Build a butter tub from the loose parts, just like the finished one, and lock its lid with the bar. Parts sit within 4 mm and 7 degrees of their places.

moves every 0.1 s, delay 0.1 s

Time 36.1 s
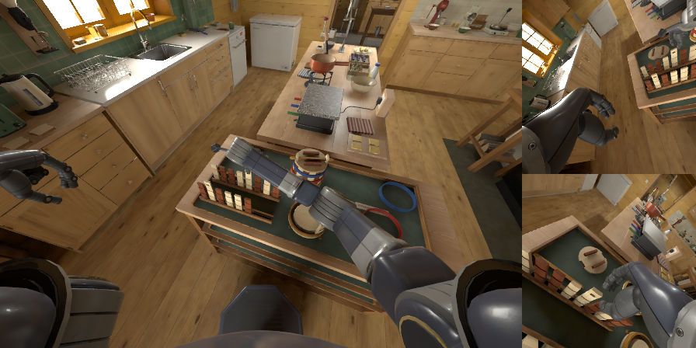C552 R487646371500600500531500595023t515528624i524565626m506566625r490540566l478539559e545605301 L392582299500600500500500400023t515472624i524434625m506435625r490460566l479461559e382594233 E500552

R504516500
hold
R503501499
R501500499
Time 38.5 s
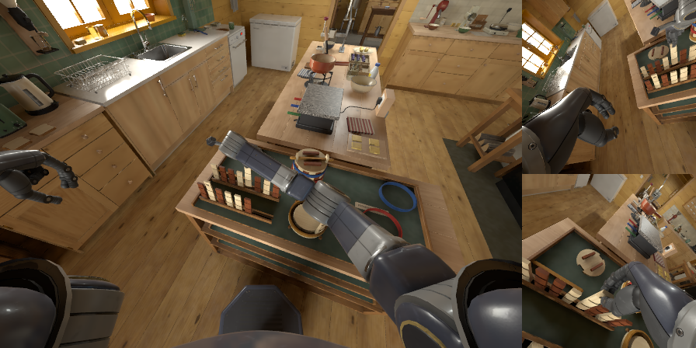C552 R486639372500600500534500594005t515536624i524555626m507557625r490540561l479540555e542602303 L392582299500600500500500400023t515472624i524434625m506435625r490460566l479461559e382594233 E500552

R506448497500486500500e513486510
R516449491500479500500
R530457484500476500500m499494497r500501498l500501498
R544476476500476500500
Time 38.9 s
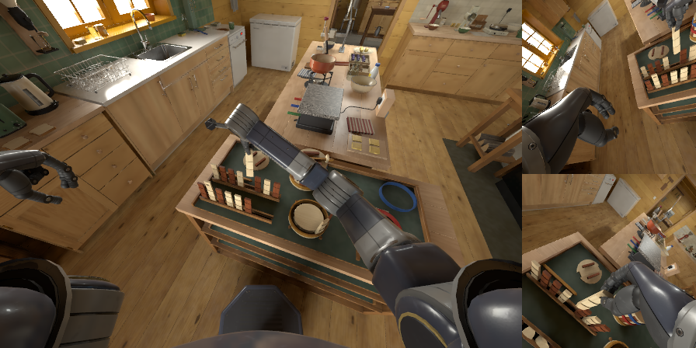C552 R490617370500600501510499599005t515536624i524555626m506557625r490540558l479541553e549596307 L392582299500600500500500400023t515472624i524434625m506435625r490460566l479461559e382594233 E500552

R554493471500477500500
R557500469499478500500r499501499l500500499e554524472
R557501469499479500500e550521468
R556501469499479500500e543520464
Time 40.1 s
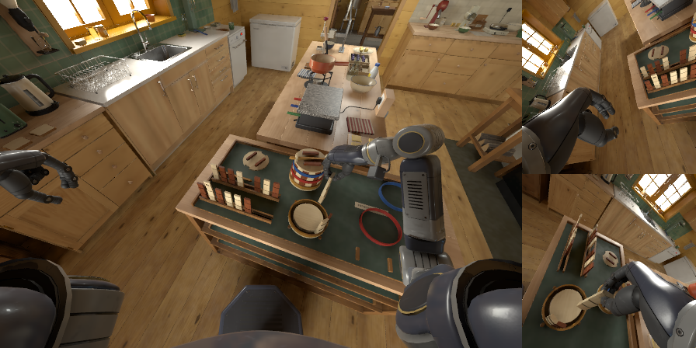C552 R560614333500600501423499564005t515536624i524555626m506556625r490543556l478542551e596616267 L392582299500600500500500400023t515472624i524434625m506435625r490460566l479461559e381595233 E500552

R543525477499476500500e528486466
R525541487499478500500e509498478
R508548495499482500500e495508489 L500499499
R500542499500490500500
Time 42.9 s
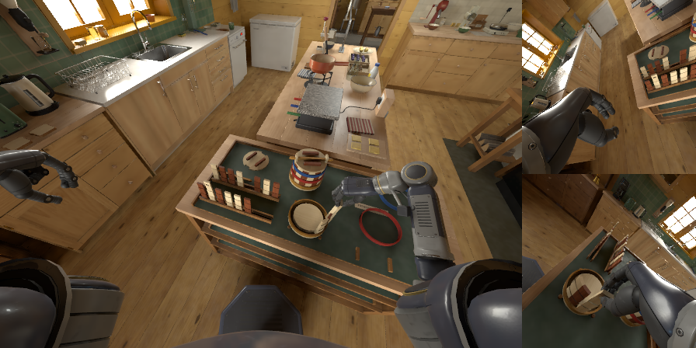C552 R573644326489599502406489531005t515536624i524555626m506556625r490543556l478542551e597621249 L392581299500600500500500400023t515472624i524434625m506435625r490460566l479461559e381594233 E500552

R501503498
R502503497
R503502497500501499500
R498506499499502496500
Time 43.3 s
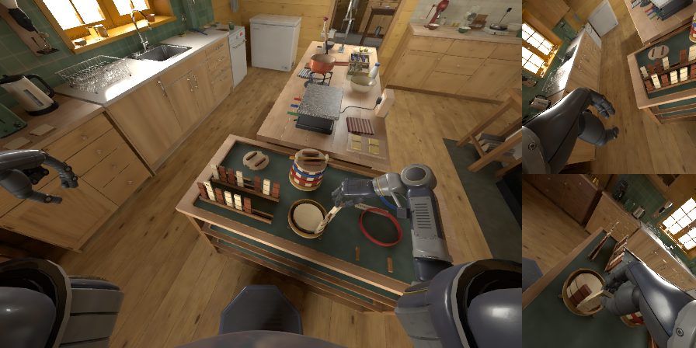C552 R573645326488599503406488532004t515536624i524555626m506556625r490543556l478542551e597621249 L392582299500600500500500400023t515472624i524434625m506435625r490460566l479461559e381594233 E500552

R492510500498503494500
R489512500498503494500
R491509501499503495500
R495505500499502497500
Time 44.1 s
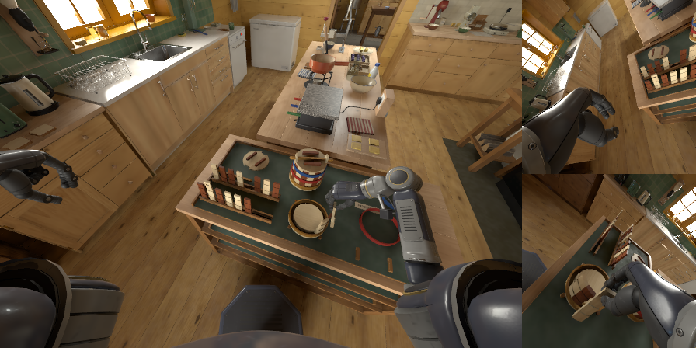C552 R570650326498600500407498537001t516538623i524554626m506555625r490543556l478542551e594623248 L392582299500600500500500400023t515472624i524434625m506435625r490460566l479461559e381594233 E500552

hold
hold
R501492500e507495502
R503485500501500501500
R506486499502499505500
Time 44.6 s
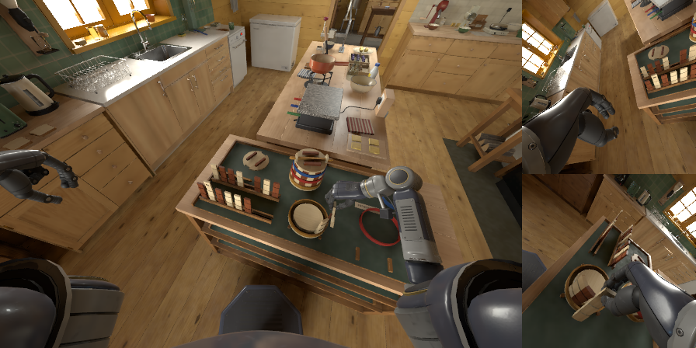C552 R570649327498600500407498537001t516538623i524554626m506555625r490543556l478542551e595622248 L392582299500600500500500400023t515472624i524434625m506435625r490460566l479461559e381594233 E500552

R509490498503498510500t500508497
R512494497504497513500
R513495496505496514500
R510497497504497511500
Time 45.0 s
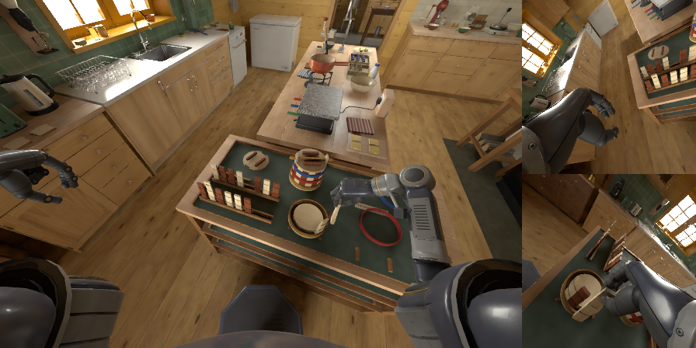C552 R573644326485599504407485534001t516538623i524554626m506555625r490543556l478542551e596622248 L392582299500600500500500400023t515472624i524434625m506435625r490460566l479461559e381594233 E500552

R506498498502498507500
hold
R501499499
hold
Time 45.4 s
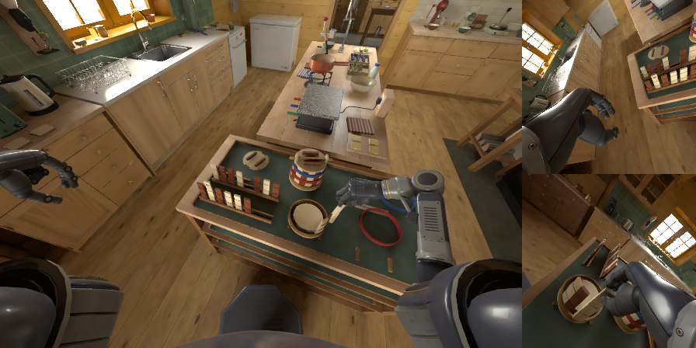C552 R575644326474596507409473530001t516538623i524554626m506555625r490543556l478542551e596622247 L392581299500600500500500400023t515472624i524434625m506435625r490460566l479461559e381594233 E500552

hold
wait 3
R500500498
hold
hold
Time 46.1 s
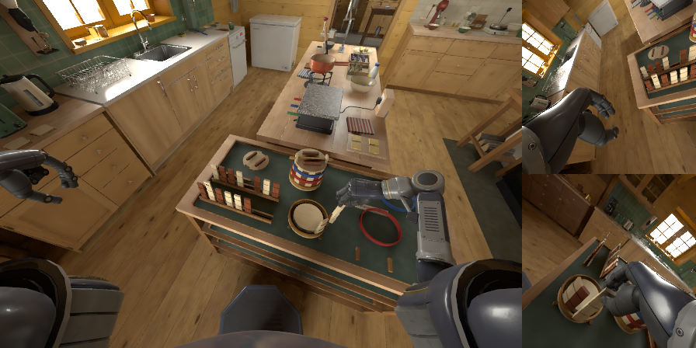C552 R575644326474596507409473530001t516538623i524554626m506555625r490543556l478542551e596622247 L392582299500600500500500400023t515472624i524434625m506435625r490460566l479461559e381594233 E500552

R500500499
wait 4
Rt500508498m500495498
hold
R500500499500500502500
R498503500501501504500
R496504501501501505500
R496504501501501505500
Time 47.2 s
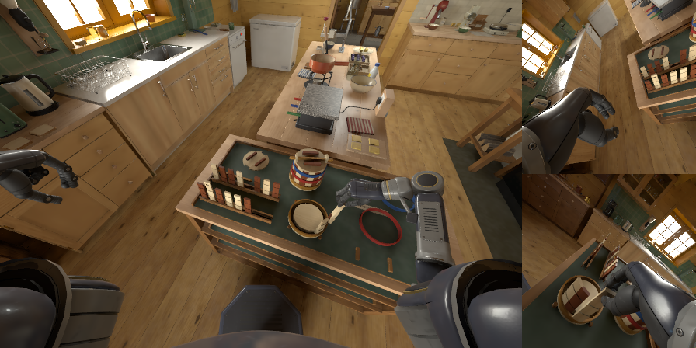C552 R575644326471595507410470531001t516538624i524554626m507555625r490543556l478542551e595622247 L392582299500600500500500400023t515472624i524434625m506435625r490460566l479461559e381594233 E500552

R497503500501500504500
R498503499
R500504498501500501500
R501504498
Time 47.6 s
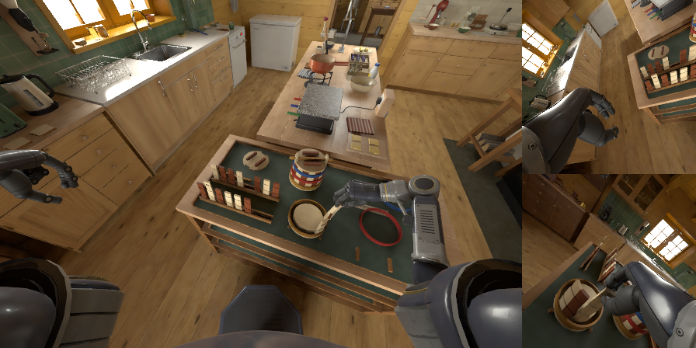C552 R573646327466594508411465531001t516538624i524554626m507555625r490543556l478542551e594624247 L392582299500600500500500400023t515472624i524434625m506435625r490460566l479461559e381594233 E500552

R502503498
R504502498
R502503498499501498500
R495506499498503495500
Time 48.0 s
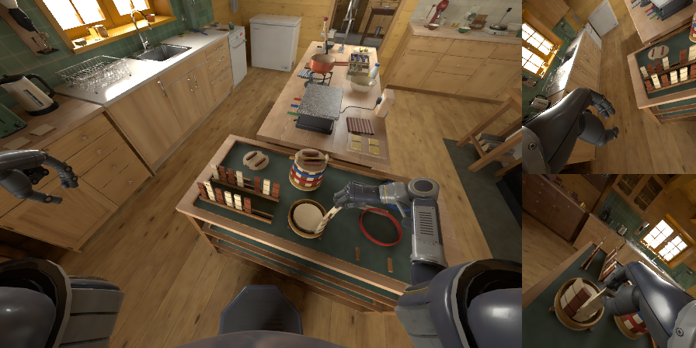C552 R574648326465593509412464531001t516538624i524554626m507555625r490543556l478542551e593624247 L392582299500600500500500400023t515472624i524434625m506435625r490460566l479461559e381594233 E500552

R490508500498503494500
R490509500499503495500
R493508500499502496500
R496505499499501498500
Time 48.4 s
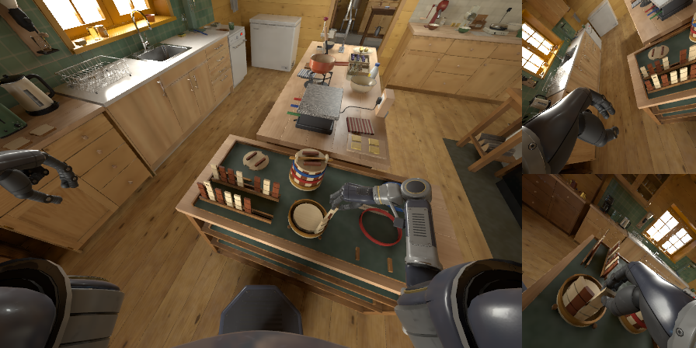C552 R571651326473596508411472535001t516538624i524554626m507555625r490543556l478542551e590626245 L392582299500600500500500400023t515472624i524434625m506435625r490460566l479461559e381594233 E500552

R499502499
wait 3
Rt500504499i499497499m500497499
Rt500501500i500499500m500499500
Rt500499500i500501500m500501500
Rt500497500i500503500m500503500
Rt500496500i500504500m500504500
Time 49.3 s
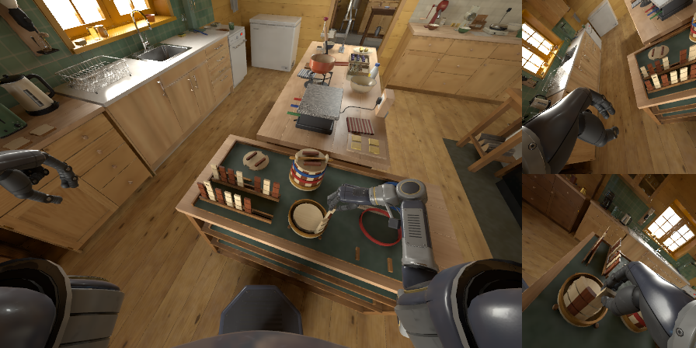C552 R570652326475596507411474536003t515538624i524555626m507556626r490543556l478542551e590626245 L392582299500600500500500400023t515472624i524434625m506435625r490460566l479461559e381594233 E500552

Rt500492500i500509499m500508499r500499502l500499501
Rt500490501i500509500m500508500r500498504l500499504
Rt500494501l500499503
Ri500503500r500499506l501499505
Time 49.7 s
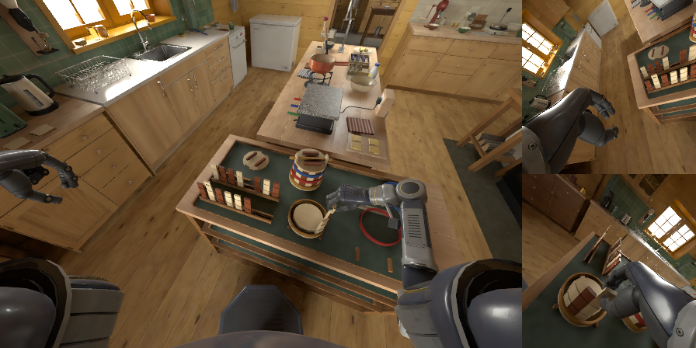C552 R570653326475596507411474536018t515530624i524563625m507563625r490542557l478541552e589626245 L392582299500600500500500400023t515472624i524434625m506435625r490460566l479461559e381594233 E500552

Rr500499505
R500494499r500500504l500500503
R500483499r500500502l500500502e508495501
R498472500500503499500r500500502l500500502
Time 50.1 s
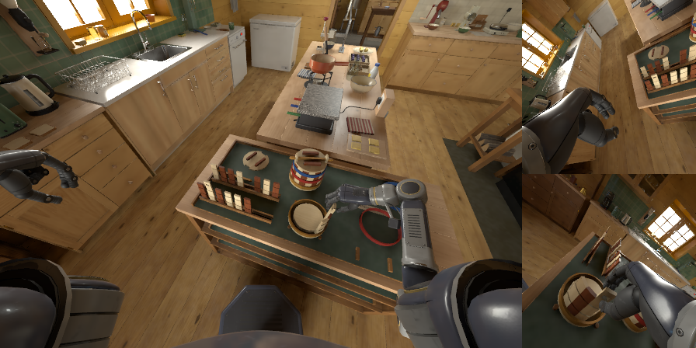C552 R570652326475596507411474536023t515528625i524566625m507566625r490541564l478540557e590626245 L392582299500600500500500400023t515472624i524434625m506435625r490460566l479461559e381594233 E500552

R493464500498510499500
R479468502497516498500
R460483505497521498500r500500501l501499501
R445496507496523498500
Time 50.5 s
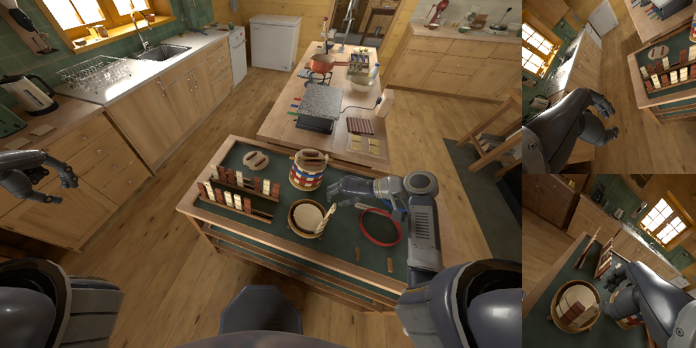C552 R566639327478597508416477549023t515528625i524566625m507566625r490540565l478540559e590626245 L392582299500600500500500400023t515472624i524434625m506435625r490460566l479461559e381594233 E500552

R440499509496524498500e466515497
R441499509497524498500e471511500
R442499509497524498500
R444499508497523498500
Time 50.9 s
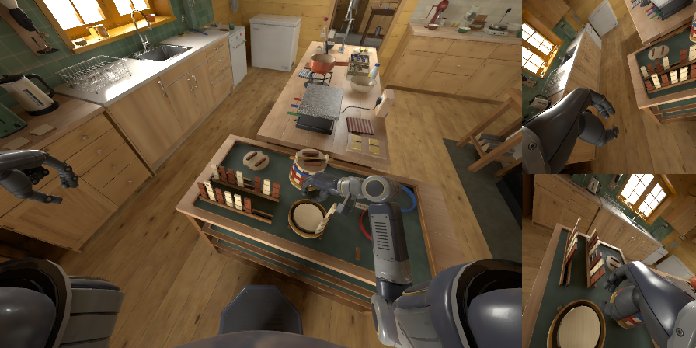C552 R542638331484598509437483576023t515528625i524566625m507566625r490540566l479539560e577632244 L392582299500600500500500400023t515472624i524434625m506435625r490460566l479461559e381594233 E500552

R448500507497522498500
R450500508497521499500e503493541
R452500508497521499500e503487553
R452499508497521498500e491484559
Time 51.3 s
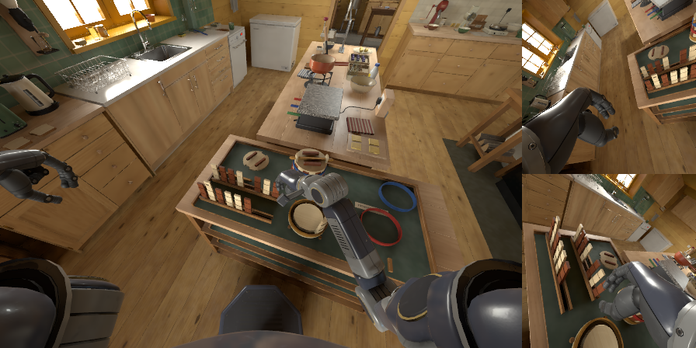C552 R518638335490599508464489593023t515528625i524566625m507566625r490540566l479539560e574631256 L392581299500600500500500400023t515472624i524434625m506435625r490460566l479461559e381594233 E500552

R451500508497521499500e475482559
R448501508497522499500e462480556
R453511506497524498500e455482543
R463529504497527498500e455488524
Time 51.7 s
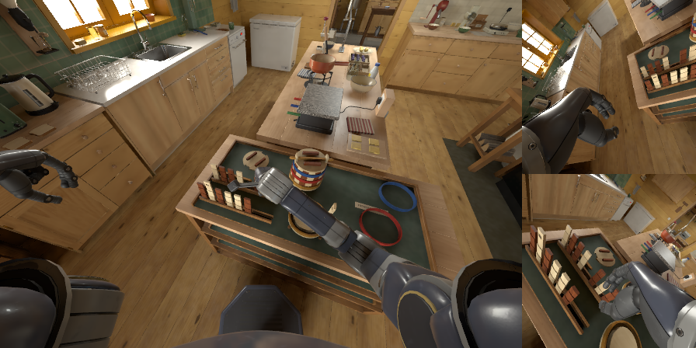C552 R497638339496600505495495600023t515528625i524566625m507566625r490540566l479539560e565623281 L392581299500600500500500400023t515472624i524434625m506435625r490460566l479461559e381594233 E500552

R478541502497525499500e465495508
R492542500497519499500
R500537499498512500500
R502528498
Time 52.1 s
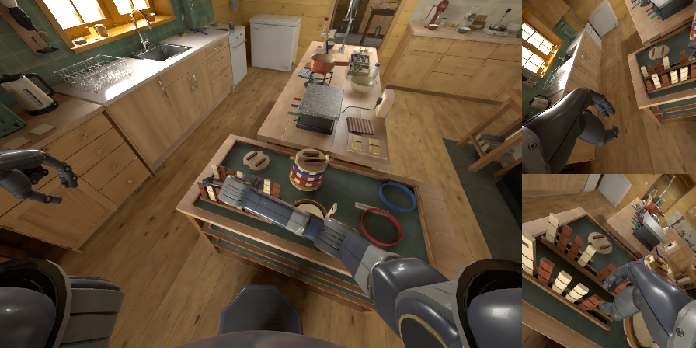C552 R486653341500600501530499595023t515528625i524566625m507566625r490540566l479539560e550621286 L392582299500600500500500400023t515472624i524434625m506435625r490460566l479461559e382594233 E500552

R502517498500501500500
R501508499
R500501499
hold
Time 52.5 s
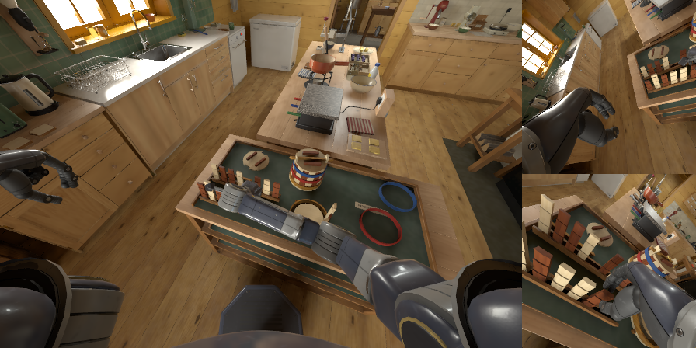C552 R486662340500600500535500594023t515528625i524566625m507566625r490540566l479539560e549622284 L392581299500600500500500400023t515472624i524434625m506435625r490460566l479461559e381594233 E500552

hold
hold
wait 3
R502499499
hold
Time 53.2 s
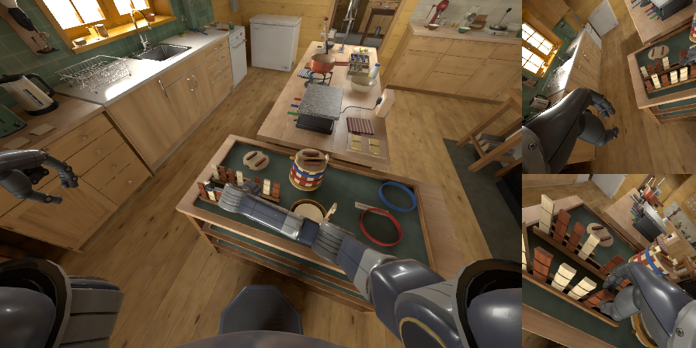C552 R486662340500600500535500594023t515528625i524566625m507566625r490540566l479539560e549622284 L392582299500600500500500400023t515472624i524434625m506435625r490460566l479461559e381594233 E500552

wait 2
Rt500506500i500496500m500495500
hold
Rt500506500i500495500m500494500
Rt500506500i500495500m500494500
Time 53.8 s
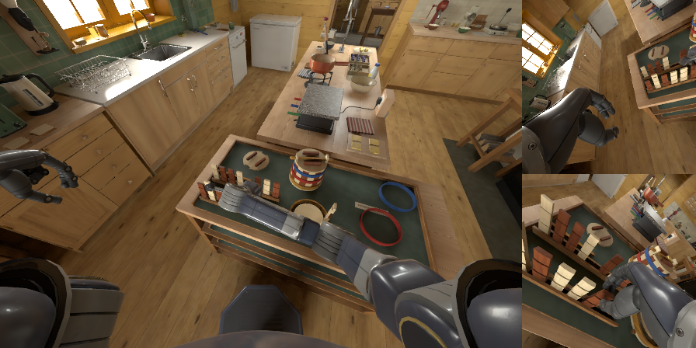C552 R486662340500600500535500594016t515532625i524563625m507563626r490540566l479539560e549622284 L392582299500600500500500400023t515472624i524434625m506435625r490460566l479461559e381594233 E500552

Rt500505500i500495500m500494500
Rt500505500i500495500m500494500
Rt500501499i500495500m500499499
Rt500504499i500499500m499498499
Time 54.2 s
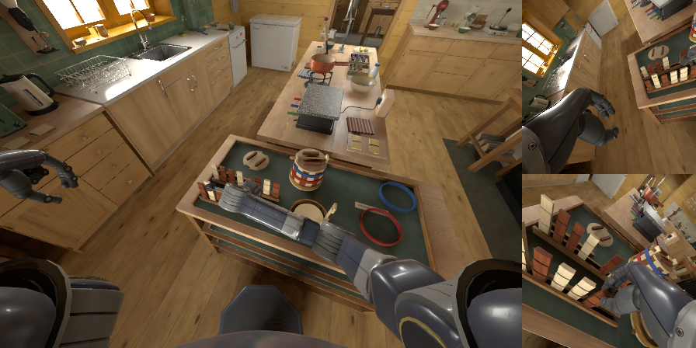C552 R486662340500600500535500594007t515536625i524558626m507557626r490540566l479539560e549622284 L392582299500600500500500400023t515472624i524434625m506435625r490460566l479461559e381594233 E500552

Rt500509497i499498499m499496498r500500499l500500499
Rt501514495i499497498m499494497r500500497l500500497
R501493499t501514495i499495498m500493497l501500497
R501480499t501513496i499494498r500500497
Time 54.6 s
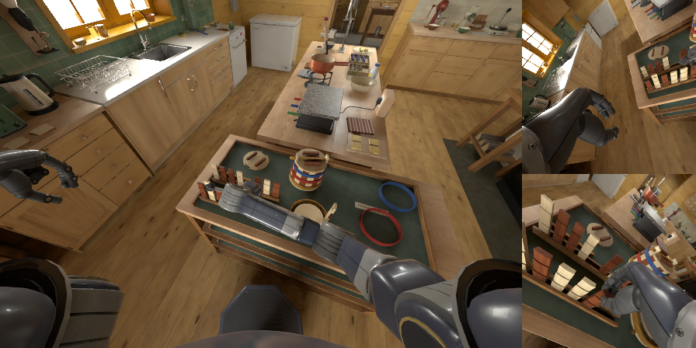C552 R486662340500600500535500594005t515537625i524558626m506557626r490540565l479539559e549622284 L392582299500600500500500400023t515472624i524434625m506435625r490460566l479461559e382594233 E500552

R501466499500497500500r500500497l501501497
R501456499500493500500e502490514
R501448499500488500500r500500497e505486517
R501442499500483500500r500500497l500500498e506484519
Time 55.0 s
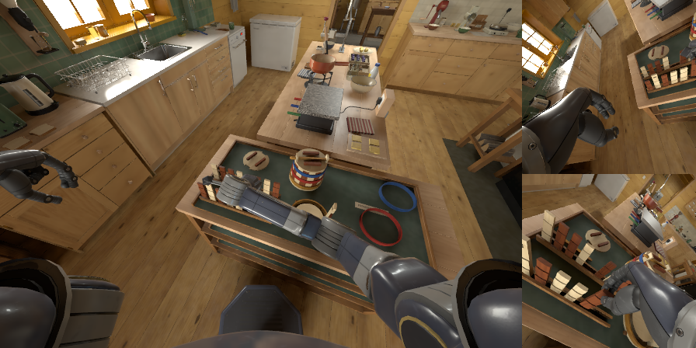C552 R486649340500600500530500595004t515537625i524557625m507557626r490540561l479540555e550620288 L392581299500600500500500400023t515472624i524434625m506435625r490460566l479461559e382594233 E500552

R503439499500479500500e507482520
R506439498500477500500r500501497l500500498e508480521
R517445497500476500500e518483515
R535458496500474500500
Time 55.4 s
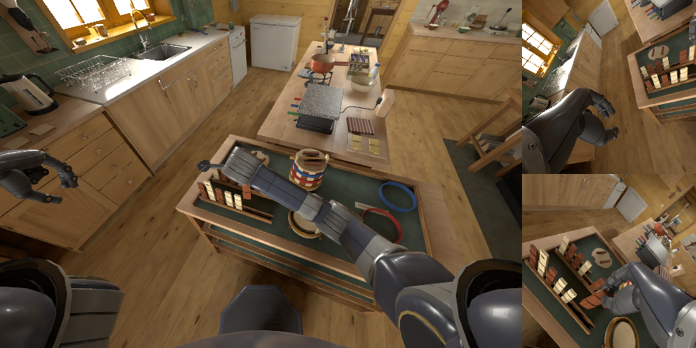C552 R487623340500600501501499600004t515537625i524557626m507557626r491540558l479540553e553612296 L392581299500600500500500400023t515472624i524434625m506435625r490460566l479461559e381594233 E500552

R551473496499474500500r499501499l500501499
R560488495499476500500
R563497494500478500500
R562500494500479500500r500501499l500501499
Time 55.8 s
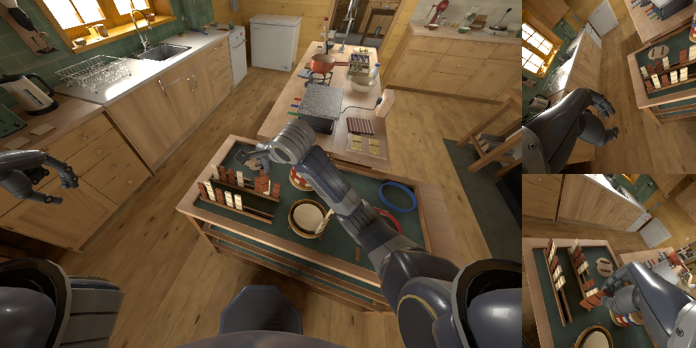C552 R507611339500600500464500593004t515537625i524557626m507557626r490542557l479541552e569613293 L392582299500600500500500400023t515472624i524434625m506435625r490460566l479461559e382594233 E500552

R562500495500479500500e535508470
R562500495500478500500e532504473
R563500495500478499500
R563500495500478499500
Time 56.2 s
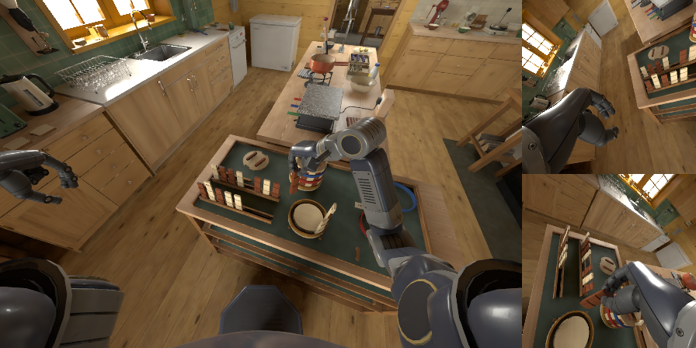C552 R533611337499600501436499577004t515537625i524557626m507557626r490542556l478542551e584617279 L392582299500600500500500400023t515472624i524434625m506435625r490460566l479461559e381595233 E500552

R562500495500478500500e535487482
R562501495500478500500e547475480
R558510494500477499500e546471477
R551525495500474499500e531478480
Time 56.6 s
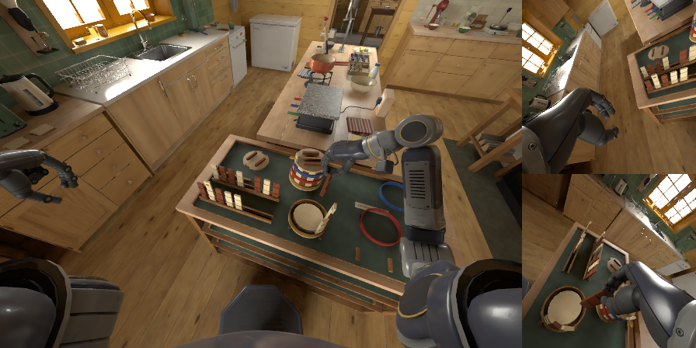C552 R560611335500600501415499553004t515537625i524557626m507557626r490542556l478542551e599612271 L392581299500600500500500400023t515472624i524434625m506435625r490460566l479461559e381594233 E500552

R537540496500473500500e517487486
R518552498500475500500e504498493
R505558500500478499500e495506500
R500559500500479499500e491509504
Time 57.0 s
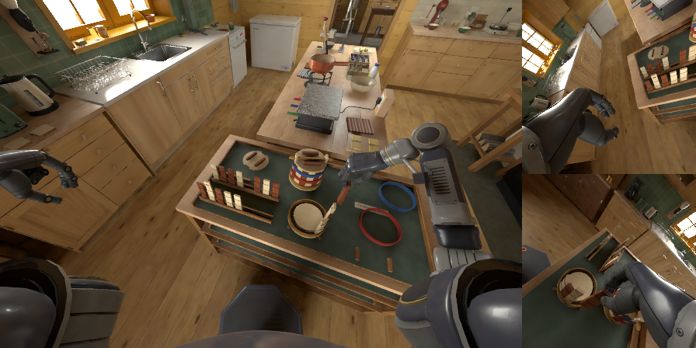C552 R576627334499600500402499518004t515537625i524557626m507557626r490542556l478542551e608606264 L392581299500600500500500400023t515472624i524434625m506435625r490460566l479461559e381594233 E500552

R499551499501482500500e491508505
R500538498501488500500
R500523498500494500500
R500509499
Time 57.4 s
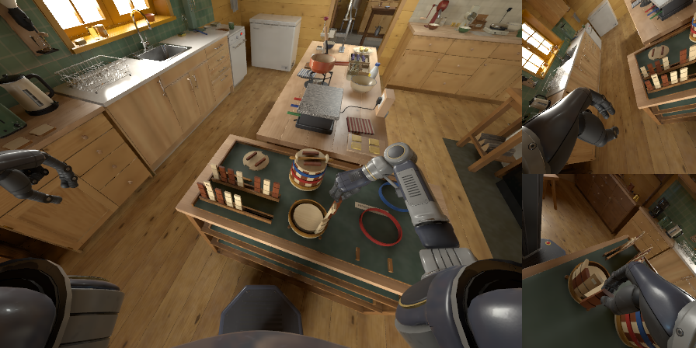C552 R576649334499600500400499492004t515537625i524557626m507557626r490542556l478542551e604610265 L392581299500600500500500400023t515472624i524434625m506435625r490460566l479461559e381594233 E500552

R500501499
hold
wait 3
R499499499
hold
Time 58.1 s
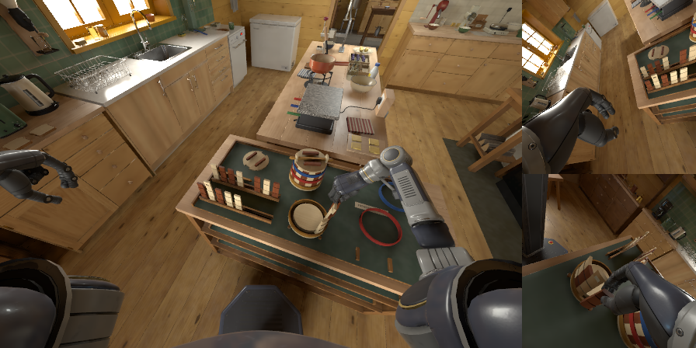C552 R576652334500600500400500490004t515537625i524557626m507557626r490542556l478542551e604610266 L392581299500600500500500400023t515472624i524434625m506435625r490460566l479461559e381594233 E500552

hold
hold
hold
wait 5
R498499500500497505500
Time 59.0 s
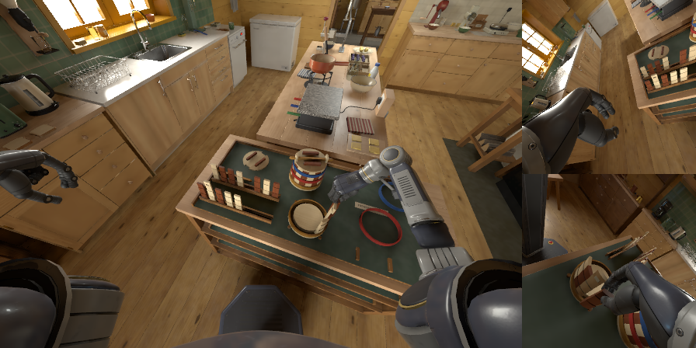C552 R576652334500600500400500490004t515537625i524557626m507557626r490542556l478542551e604610266 L392581299500600500500500400023t515472624i524434625m506435625r490460566l479461559e381594233 E500552

R496500501500496509500
R496501500500497508500
R497502499499499506500
R498503499
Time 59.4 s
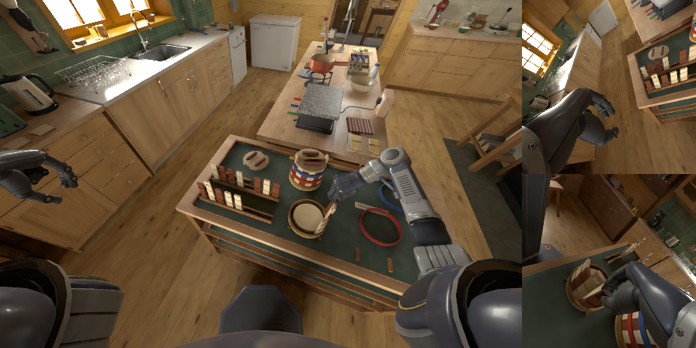C552 R574652335490600500401490486004t515537625i524557626m507557626r490542556l478542551e603610267 L392581299500600500500500400023t515472624i524434625m506435625r490460566l479461559e381594233 E500552

R499504499500500502500
R500504498
R501503498
R503502499500500499500
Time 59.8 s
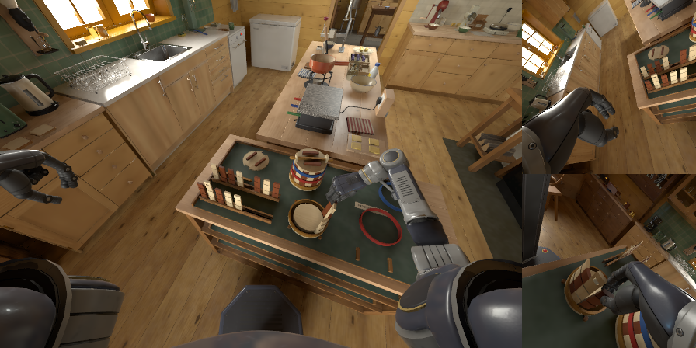C552 R573654335486599499402486486004t515537625i524557626m507557626r490542556l478542551e602611267 L392581299500600500500500400023t515472624i524434625m506435625r490460566l479461559e381594233 E500552

R504502499500501498500
R500505498501502496500
R494508496501503495500
R491509496500503494500
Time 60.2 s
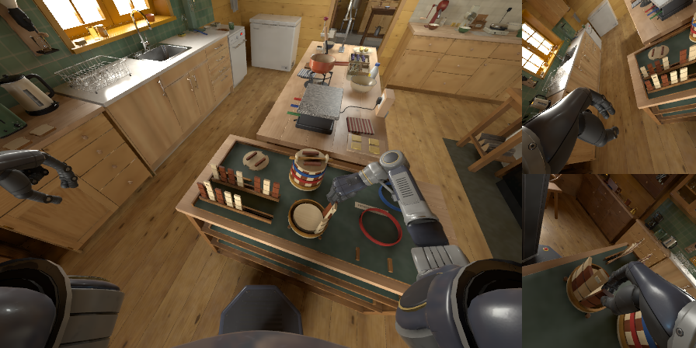C552 R574655334490599499401490488004t515537625i524557625m507557626r490542556l478542551e602612266 L392581299500600500500500400023t515472624i524434625m506435625r490460566l479461559e381594233 E500552

R493509497500503495500
R496506498501502497500
R498503498
R500501499500500499500
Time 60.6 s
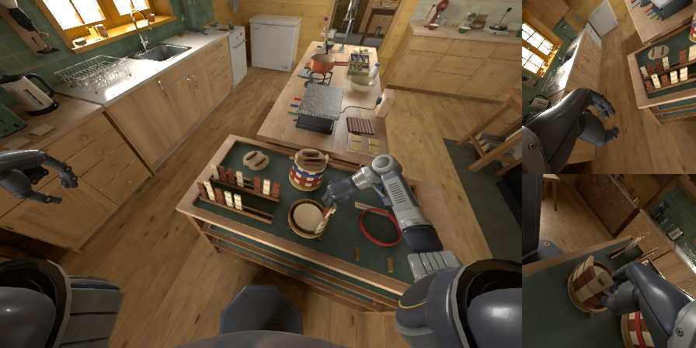C552 R571659333497600500400497492004t515537625i524557625m507557626r490542556l478542551e600614264 L392581299500600500500500400023t515472624i524434625m506435625r490460566l479461559e381594233 E500552

hold
hold
hold
hold
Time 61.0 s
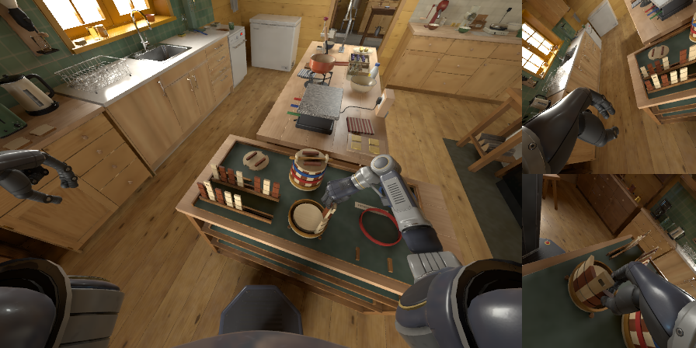C552 R571659333497600500400497492004t515537625i524557625m507557626r490542556l478542551e600614264 L392581299500600500500500400023t515472624i524434625m506435625r490460566l479461559e381594233 E500552

hold
R501501499
hold
Rt501511496i499493497r500501500
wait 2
Rt501506498i499497499m499497499
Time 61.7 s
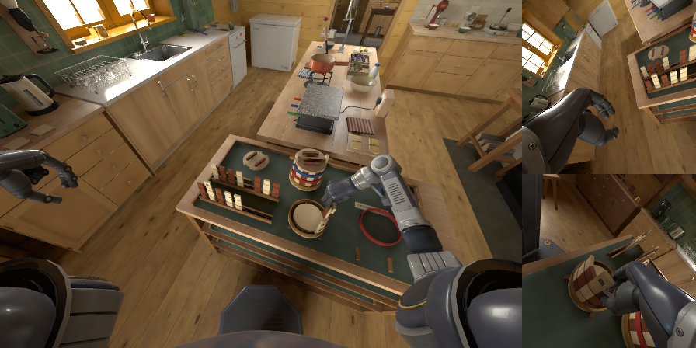C552 R571659334497600500400497492004t515537625i524557625m507556625r490543556l478542551e600614264 L392581299500600500500500400023t515472624i524434625m506435625r490460566l479461559e381594233 E500552

R500500498500499500500t500501500i500501500m500501500r500499500
Rt500499500i500502500m500502500
R500498499500500500500t500498500i500503500m501503500
R501487499t500497500i500504500m500504500e505495501
